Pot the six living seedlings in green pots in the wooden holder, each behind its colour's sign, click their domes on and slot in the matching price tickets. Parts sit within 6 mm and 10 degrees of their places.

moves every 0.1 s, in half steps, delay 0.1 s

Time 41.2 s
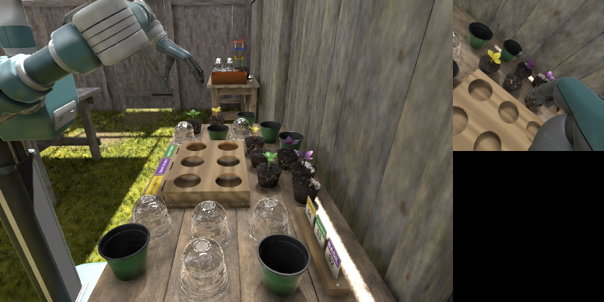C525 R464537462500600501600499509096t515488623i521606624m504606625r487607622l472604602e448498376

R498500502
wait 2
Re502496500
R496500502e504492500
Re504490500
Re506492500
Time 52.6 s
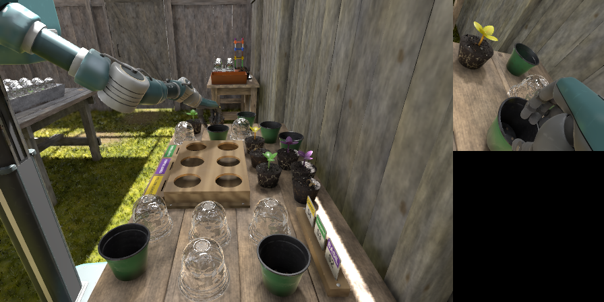C525 R482589512516597516569477569027t515523624i521565625m504566625r488567622l473569609e436530408

R493538490t500504500i500499500m500499500r500495500l500495500
R493548490t499497501i500501501m500500501r500498500l500498500
R496542496t499503501i500496501m500497501r500495500l500495500
R496528500i500496500m500496500r500495500l500495500
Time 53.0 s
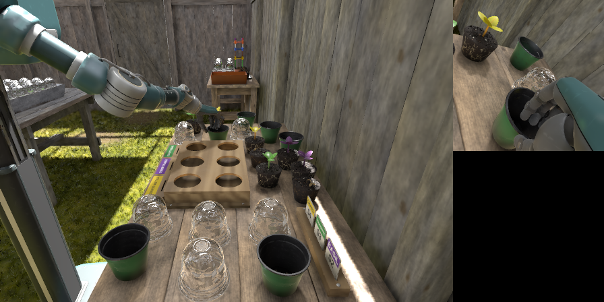C525 R481596510516597516569477569022t515527624i521563625m504564625r487564622l473566609e433533408

Rt500505500i500494500m500495500r500495500l500495500
R498500500t500507500i500494500m500495500r500494500l500495500
Ri500494500m500495500r500495500l500495500
Rt500506500i500493500m500495500r500494500l500494500
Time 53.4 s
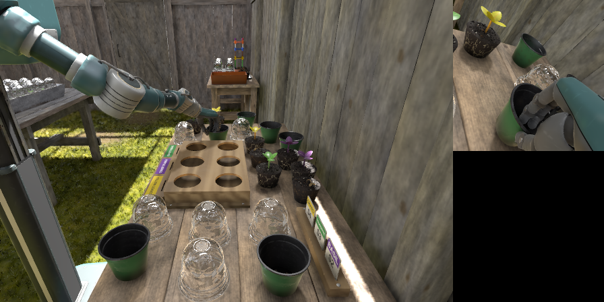C525 R481598510516597516569477569008t515534625i521557626m504558625r487557622l472560609e432534409

Rt500501500i500496500m500495500r500495500l501494500
Rt500501499i500499499m500495500l501499500
Rt500508498i500494498m500500499r500495500l501499500
Rt500514496i500495498m500501499l500499500
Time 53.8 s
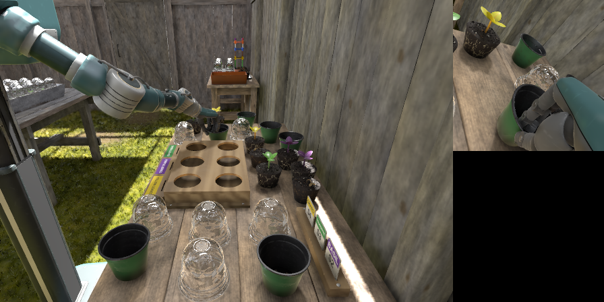C525 R481598510516597516569477569004t515533625i521552626m504552625r487551622l472556610e432534409

R498484498t501518495i500495498m500500499
R496452496t501518494r501497499l500498499
R493420484l500498499e534472460
R486406463t500517495e539470438
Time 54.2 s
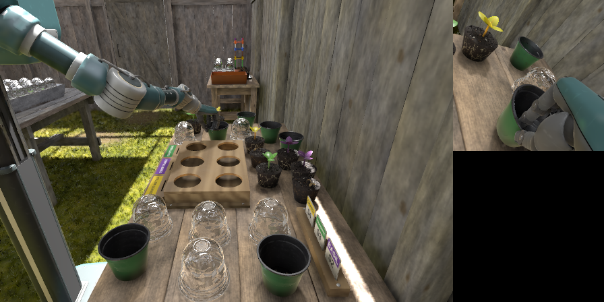C525 R481593510516597516569477569003t516534625i521551626m504552624r488549622l472555610e433533407

R478416435t499516495r500498499
R471438413500498502500
R466460400
R462480394
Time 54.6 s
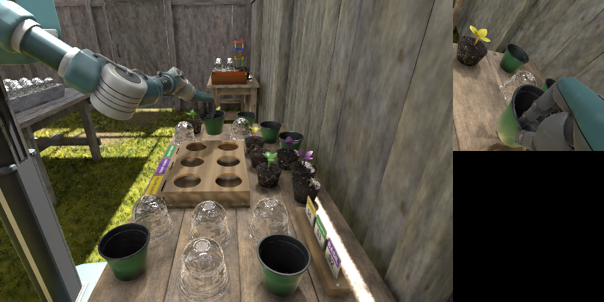C525 R478579499516597517569477569003t516534625i521551626m504552624r487548622l472555609e439529391

R460496392498500500500e486498391
R462506392e478496393
R462512394e470494393
R462514394e462494394
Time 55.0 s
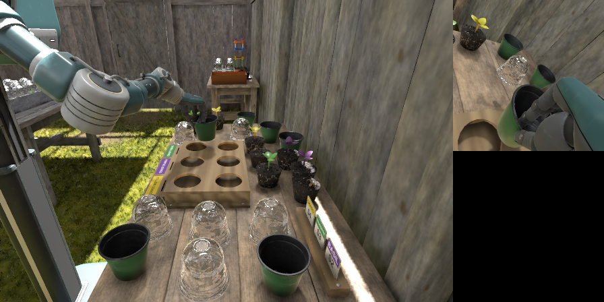C525 R470577474516597516569477569003t516534625i521551626m504552624r487548622l472555609e437529369

R462514396e458488398
R464514400e455484404
R469516414e457484418
R474518433e463488438
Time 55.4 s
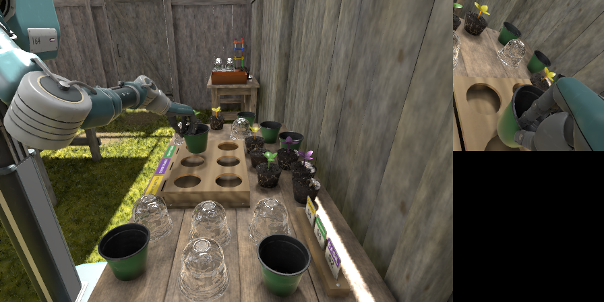C525 R463580453516597516569477569003t516534625i521551626m504552624r487548622l472555609e428527349

R482516459
R491508482
hold
hold
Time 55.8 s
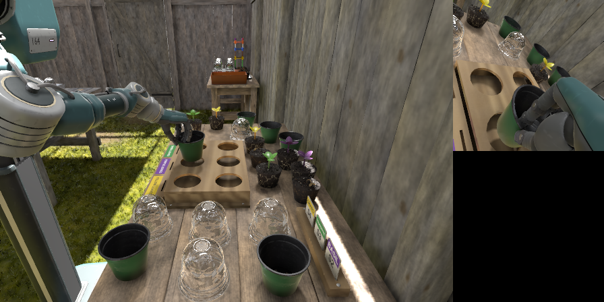C525 R460582446516597516569477569003t516534625i521551626m504552624r487548622l472555609e422526340

hold
Rt498517495r501497499
R498516502498500500500
R498546504496500502500t498515495i500497499
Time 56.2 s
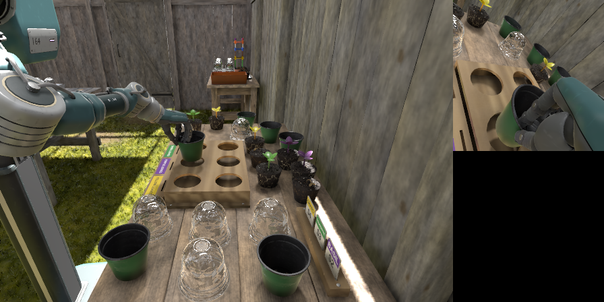C525 R460582446515597516569478569002t516534625i521551626m504552624r487549623l472554609e422526340

R496568506t499507498i500499500r500498499
R496568504498500502500t501500500i500500501r500499500l500501500
R496550502t500499500i500501500m500501500r500501500l500502500
R498526500t500498500i500501500m500502500r500502499l500503500
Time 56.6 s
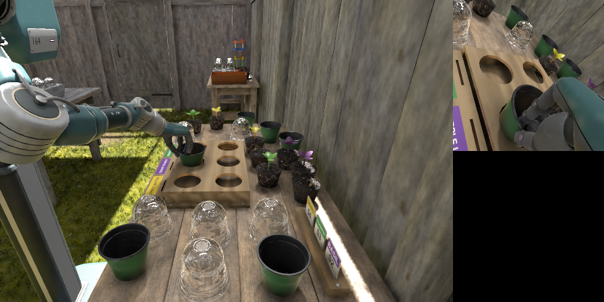C525 R460595446514598514569480570004t516533626i521552626m504552624r487550623l472554609e421531342

Rt500499500i500503501m500503500r500503500l500503500
Rt500498499i500505501m500504500r500503500l500503500
Rt499494499i500514500m500509501r500512499l500507500
Ri500515499m500510501r500514499l500512500
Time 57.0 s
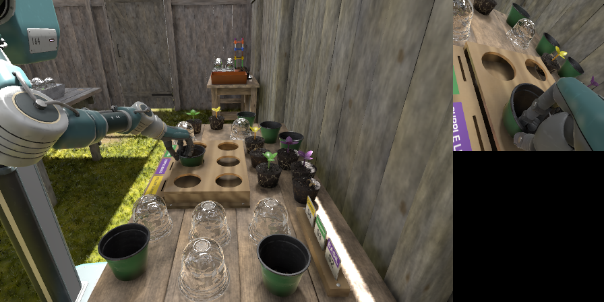C525 R460596446514598514569480570009t516531625i521554627m504556624r487553623l472557609e420532343

Rt499498500i500511500m500507501l500512500
Ri500504499l501510500
R498498502r500501500l500502500
Rt500501499i500499499l500498500
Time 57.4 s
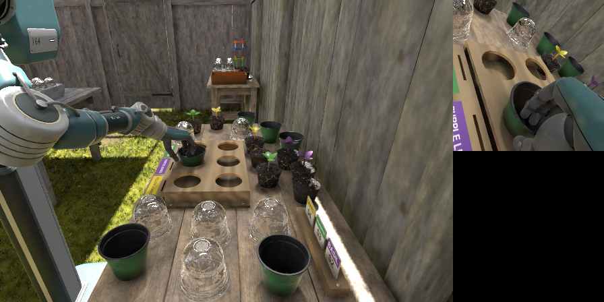C525 R460597446514598514569480570023t515527625i521566626m504565625r487566622l473571609e420532343

hold
R500498502
R500498504
hold
hold
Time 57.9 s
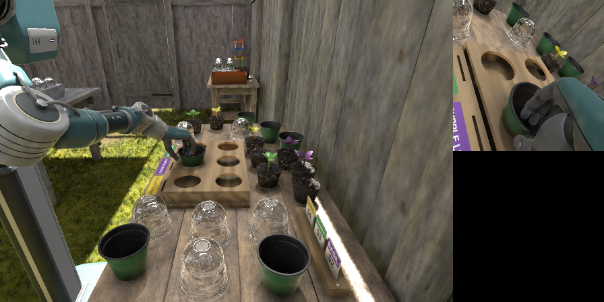C525 R460596446514598514569480570022t515528624i521566625m504565625r487566622l472568609e420532343

hold
R496470494500502500500t500499500m500501500r500501500e507482488
R493444480500506500500e505472474
R485444447500518498500i500501500m500501500e479472451
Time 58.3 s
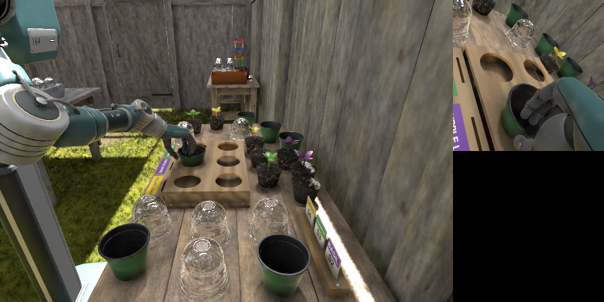C525 R460593445514598514570480569023t515528624i521566625m504565625r487567622l472568609e420531343

R475468417500528500500
R470484397500534500500
R470490393500536500500
R470494395498536500500
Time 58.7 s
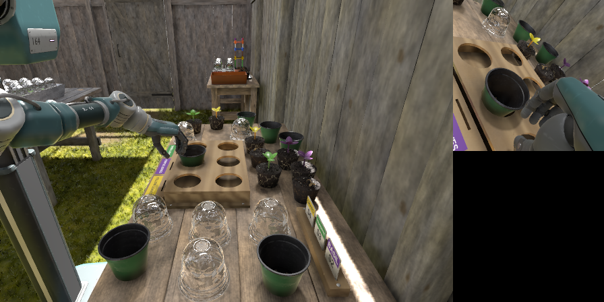C525 R456586428517598512581479554024t515527624i521567625m504566625r487567622l472568609e412526331

R472496397498536500500e439462441
R472500395498536498500e443454445
R472500395500536498500
R472500395500534500500
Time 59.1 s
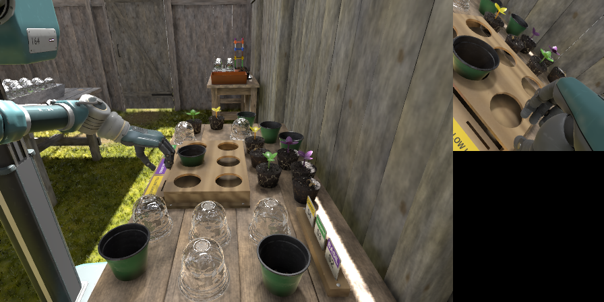C525 R451586406520598507592479532024t515527624i521567625m504566625r487567622l472568609e399520319

R472500395500534500500
R472502393498536500500
R472502395498536500500
R472502395498536500500
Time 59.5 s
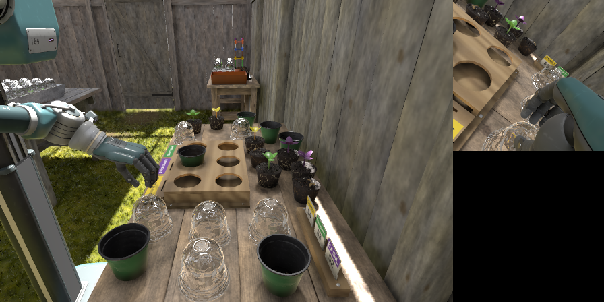C525 R446586384522598502597478509024t515527624i521567625m504566625r487567622l472568609e389509310

R472504397500536500500
R474506399500534500500
R477510407498532500500
R482518427498526500500
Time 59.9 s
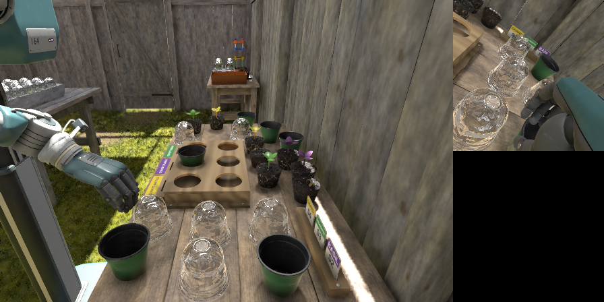C525 R441586363522598497596478485024t515527624i521567625m504566625r487567622l472568609e383497306

R485526451500518500500
R491520476
R496508492
R498500502498500500500
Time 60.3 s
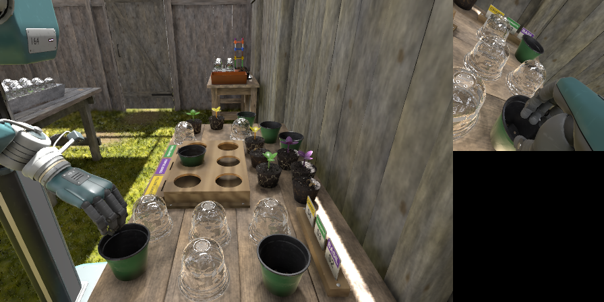C525 R438590354522598495594478475024t515527624i521567625m504566625r487567622l472568609e381494305

R500498502
hold
R496508500
R490524499
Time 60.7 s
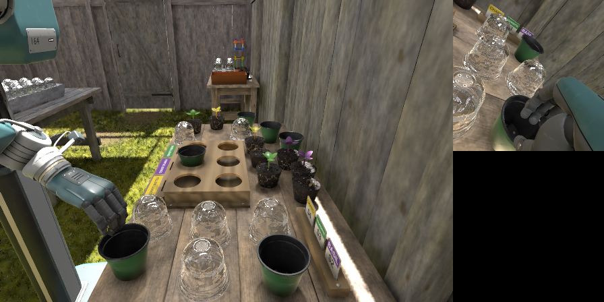C525 R438590354522597494594478475024t515527624i521567625m504566625r487567622l472568609e381494305

R488536499t500504500i500495500m500495500r500495500l500495500
R494538500
R498530502t500504500i500495500m500495500r500495500l500495500
Rt500503500i500495500m500495500r500494500l500496500
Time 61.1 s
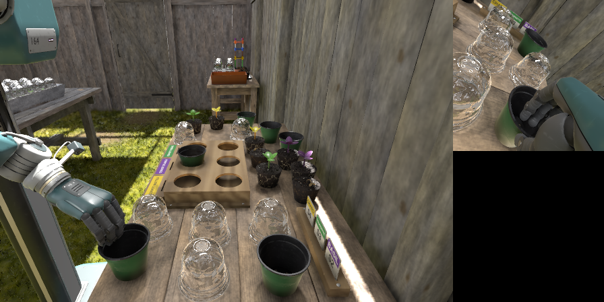C525 R437597353522598495594478475017t515530624i521562625m504562625r487563622l472564609e381498306

R498502502t500503500i500495500m500495500r500495500l500496500
Rt500503500i500494500m500495500r500494500l500496500
Rt500504500i500494500m500495500r500494500l500496500
Rt500504500i500494500m500495500r500494500l500496500
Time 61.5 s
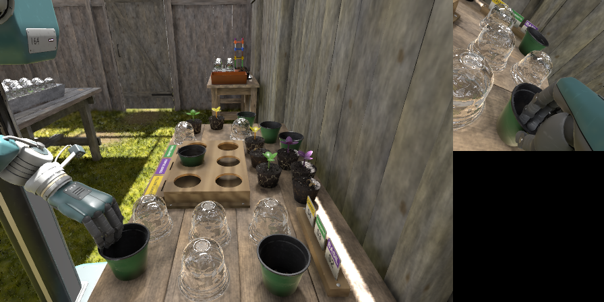C525 R437598353522597494594478475007t515534624i521556626m504556625r487556622l472559609e381499306

Rt499500500i500497500m500499500r500495500l500495500
Rt500505498i499497498m500500499r500498499l500494500
Rt501510497i499495498m500500499r500498499
R500496502t501513496i499495497m500498499r501497499l501498500
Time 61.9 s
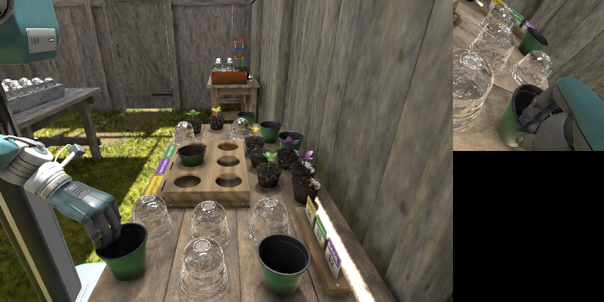C525 R437598353522597494594478475004t515534624i521554626m504553625r487551622l472553609e381499306

R500466504i500494497r501498499l501500501
R500430506i500492497m500498499l501498500
R503400518
R508392534500498500500r500499499
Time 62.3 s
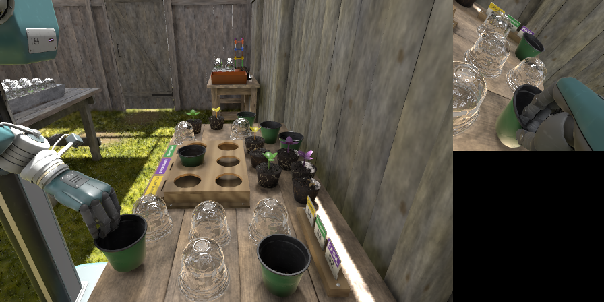C525 R437589354522597494594478475002t516536624i521555626m504551624r488551622l473551609e381495305

R515400557500496500500
R522416575500494500500
R529442595500492498500
R536464604500492498500e543592524
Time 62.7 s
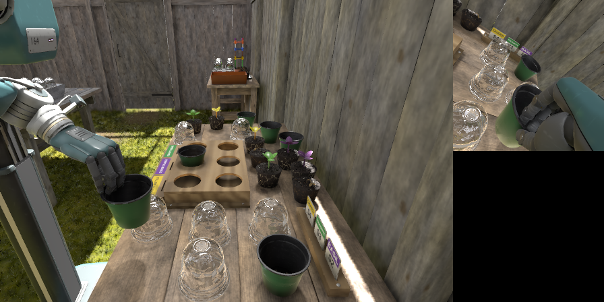C525 R441570365521598495595478478001t516536624i521554626m504551624r488552622l473550609e382488304

R536486612500492500500
R538498614500492500500
R536510612500492500500
R536516612500492498500
